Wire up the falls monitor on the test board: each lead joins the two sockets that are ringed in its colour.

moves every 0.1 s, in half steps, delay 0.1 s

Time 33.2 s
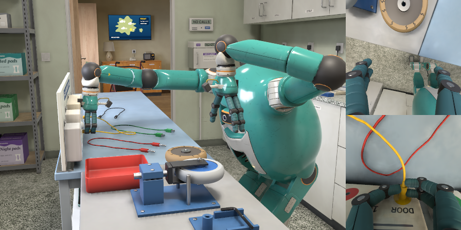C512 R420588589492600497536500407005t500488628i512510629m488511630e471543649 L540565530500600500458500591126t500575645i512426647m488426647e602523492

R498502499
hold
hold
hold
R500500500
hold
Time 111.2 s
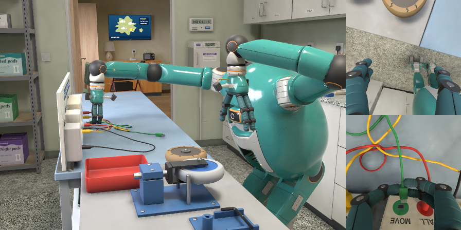C512 R418588630492600497535500406008t500486629i512508630m488513630e476538684 L549566535500600500458500591126t500575645i512426647m488426647e611523496

R497500500500504503500
R494500501499508504500
R493498500499508504500
R493498500499508504500
R493498500499510504500
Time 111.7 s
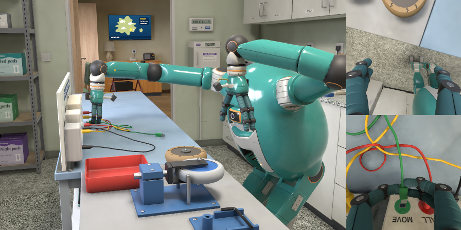C512 R417588630489599497530501405008t500486629i512508630m488513630e476538684 L549566535500600500458500591126t500575645i512426647m488426647e611523496

R493500500499510504500
R493500500
R491500498
R490500497
R487500498
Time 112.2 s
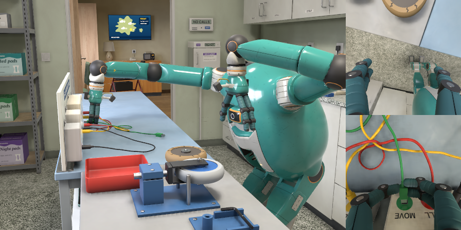C512 R414588630486599497524501403008t500486629i512508630m488513630e476538684 L549566535500600500458500591126t500575645i512426647m488426647e611523496

R487500498
R487498498t500521485i500483490m500481489
R487498498
R487498498
R484498498
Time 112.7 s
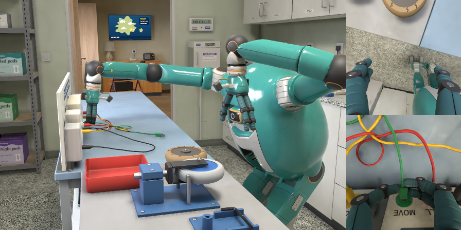C512 R412588629487599497525501403007t500486629i512508630m488513631e476538680 L549565535500600500458500591126t500575645i512426647m488426647e611523496

R480498497
R478498496
R480500497
R477500498
R496504499500500500500
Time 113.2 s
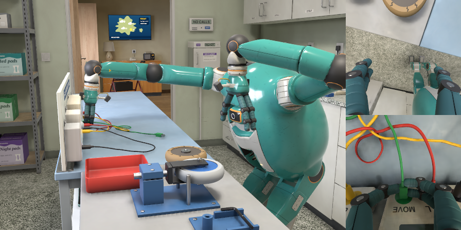C512 R410588628487599498525501403007t500486629i512508630m488513631e476538676 L550565535500600500458500591126t500575645i512426647m488426647e611523496

R497502500
hold
hold
hold
hold
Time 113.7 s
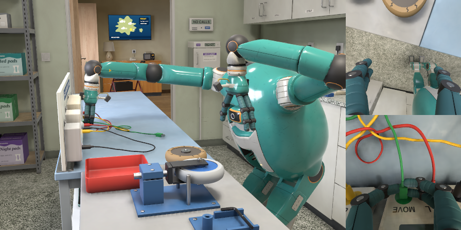C512 R410588628487599498524501403007t500486630i512508630m488513631e476538676 L549565535500600500458500591126t500575645i512426647m488426647e611523496

R498502499
hold
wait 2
R500500500500500500500
hold
hold
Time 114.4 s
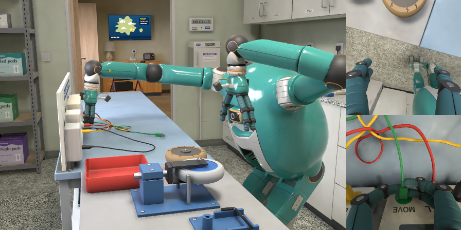C512 R411588628487599498524501403007t500486630i512508630m488513631e476538677 L549566535500600500458500591126t500575645i512426647m488426647e611523496

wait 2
Rt500520486i500485491m500482490
Rt500511493i500494496m500491495
Rt500500499i500505500m500500499
Rt500496500i500509501m500504499
Rt500496500i500509501m500504499
Rt500496500m500504499
Rt500498500i500502500m500502500
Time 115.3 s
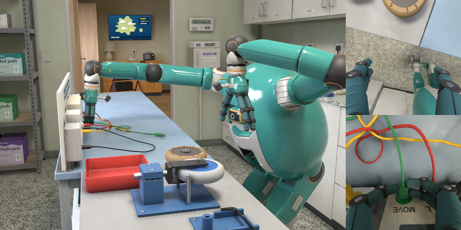C512 R410588628487599498524501403016t500483630i512515630m488516631e476538677 L549566535500600500458500591126t500575645i512426647m488426647e611523496

Rt500499500
R504486501t500501500m500499500
R509458504499500502500
R527448510499492502500
R558462519500478500500
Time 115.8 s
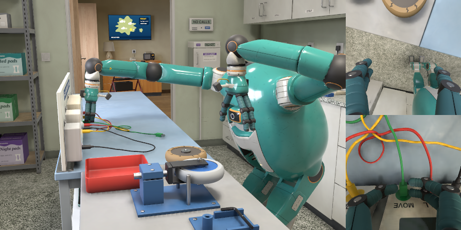C512 R411584629486599497524501403019t500482629i512517631m488517630e476536678 L549566535501600500458500591126t500575645i512426647m488426647e611523496

R578482529501462498500
R583494540501444498500
R581502549501428498500
R579506552501420498500
R576506555502418497500
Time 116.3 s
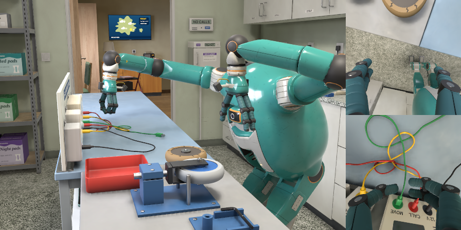C512 R431578638488599493562502422018t500482629i512517631m488517630e480534703 L549566535500600500458500591126t500575645i512426647m488426647e611523496

R576506555502418497500
R576506555502418497500
R576506555503420500500
R576506555503420500500
R576506555504420498500
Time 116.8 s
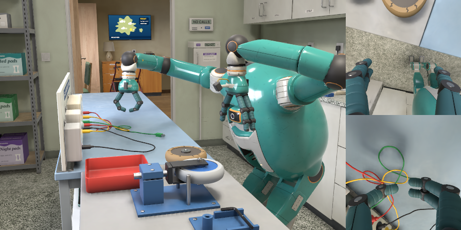C512 R452580653497599489599502487018t500482629i512517631m488517630e491533724 L549566535500600500458500591126t500575645i512426647m488426647e611523496

R575506554504420498500
R576506552503420500500
R576506552503422500500
R570506550503426500500
R562504544503434500500
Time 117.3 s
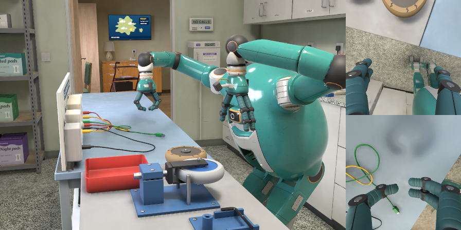C512 R473581668504600492581501559018t500482629i512517631m488517630e506527739 L549566535500600500458500591126t500575645i512426647m488426647e611523496

R549504535500448500500
R535504524500462500500
R518502513501480498500
hold
hold
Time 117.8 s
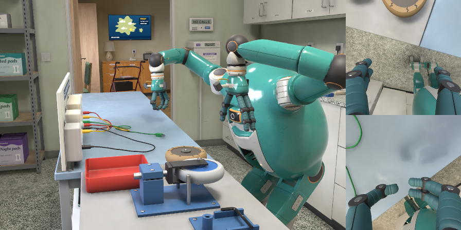C512 R484582677507600495548501588018t500482629i512517631m488517630e517522746 L549566535500600500458500591126t500575645i512426647m488426647e611523496

R498500499500500500500
hold
B501503500
B504508500
B506514500
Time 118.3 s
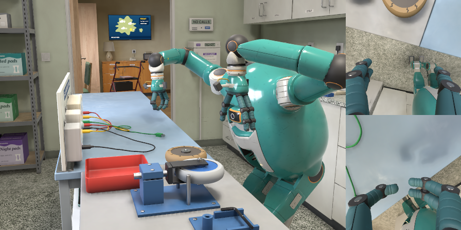C512 R484582677507600495548501588018t500482629i512517631m488517630e517523745 L549565534500600500458501591126t500575645i512426647m488426647e611523496

B508520500
B510524500
B511528500
B513531500
B514533500
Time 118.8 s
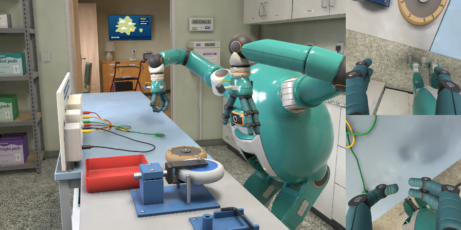C512 R485582663507600495548501588018t500482629i512517631m488517630e517523733 L550565520500600500458500591126t500575645i512426647m488426647e612523484

B514535500
B514535500
B515535500
B514534500
B513532500
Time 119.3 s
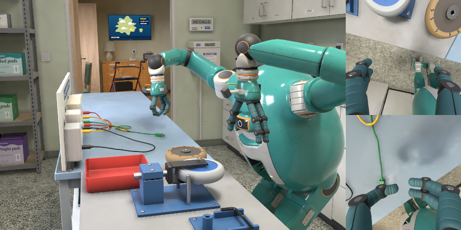C512 R486582642507600495548501588018t500482629i512517631m488517630e518523712 L551565499500600500458500591126t500575645i512426647m488426647e612523463

B512529501
B511526501
B509522500
B507517499
B505512500
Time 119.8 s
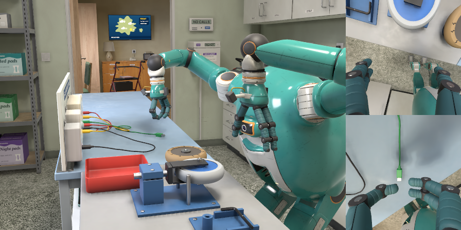C512 R486582625507600495548500588018t500482629i512517631m488517630e519523695 L551566483500600500457500591126t500575645i512426647m488426647e613523446

R500500503 B503507500
hold
hold
hold
hold
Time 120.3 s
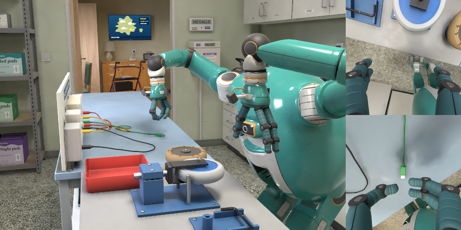C512 R487582623507600495548501588018t500482629i512517631m488517630e519523692 L551566481500600500458500591126t500575645i512426647m488426647e613523442

hold
R497510500500498500500t500496500i500503500m500504500
R495522504t500495500i500505500m500505500
R492532504500496500500
R491540506500494500500
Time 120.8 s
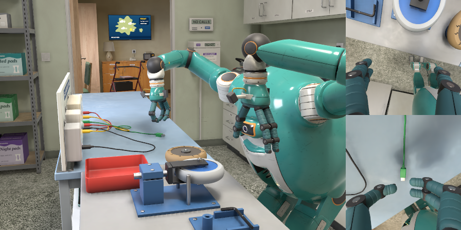C512 R486585624507600495547501588025t500478629i512520631m488520630e519523692 L551566481500600500458500591126t500575645i512426647m488426647e613523442

R491544506500494500500i500501500
R491542506503496500500
R492540504502496501500
R495536504
R499530502
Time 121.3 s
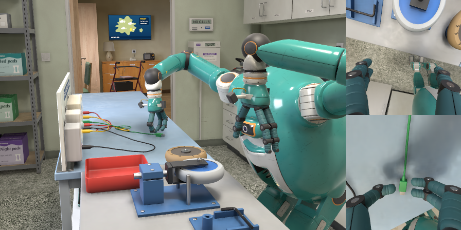C512 R483597625508600496543500590028t500477629i512522631m488522630e517525691 L551566481500600500458500591126t500575645i512426647m488426647e613523442

R500522500
R500512500500500500500
hold
hold
Rt500505500i500497501m500496500
Rt500506500i500496501m500495500
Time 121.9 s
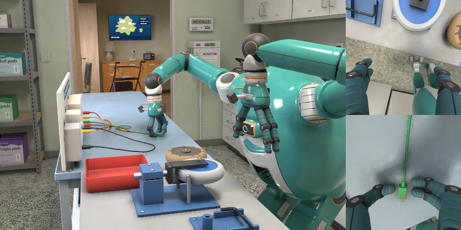C512 R483601625507600497543500590027t500477629i512521630m488522630e516525690 L552566481500600500458500591126t500575645i512426647m488426647e613523442

hold
Rt500503500i500496501m500495500
Rt500502500i500496501m500495500
Rt500502500i500496501m500495500
Rt500503500i500496501m500495500
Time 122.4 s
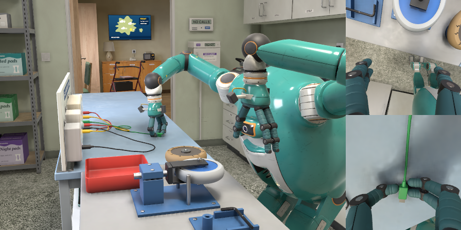C512 R483601625507600497543500590014t500483629i512515630m488514630e516525690 L552566481500600500458500591126t500575645i512426647m488426647e613523442

Rt500501500i500496501m500498500
Rt500498500i500496501m500501500
Rt500503498i500498499m500497498
Rt500512493i500493496m500490495
Rt500519487i500488492m500484490
